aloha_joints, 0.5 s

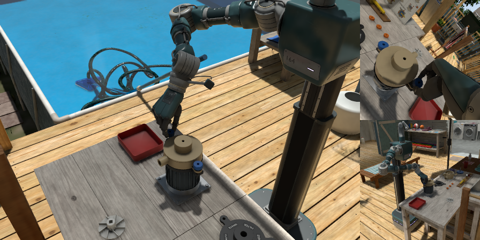R joints 58 64 -74 125 44 -60 48, 482 -149 180, 1 1 -100, 94 33 1, 9, tips 16 30 124, 15 65 125, 7 43 64, -9 40 57, -21 40 52. Torso joints 782. Base. Camera 908 528 856, -44 -65 -62, -82 57 0
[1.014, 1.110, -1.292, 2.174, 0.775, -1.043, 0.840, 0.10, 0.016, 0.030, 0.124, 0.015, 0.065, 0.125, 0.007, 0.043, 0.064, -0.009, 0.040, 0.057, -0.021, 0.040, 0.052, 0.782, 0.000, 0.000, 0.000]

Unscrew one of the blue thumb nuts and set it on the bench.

[1.043, 1.113, -1.310, 2.200, 0.723, -1.128, 1.000, 0.00, 0.017, 0.047, 0.119, 0.018, 0.048, 0.119, 0.007, 0.044, 0.063, -0.010, 0.042, 0.056, -0.021, 0.041, 0.051, 0.782, 0.000, 0.000, 0.000]
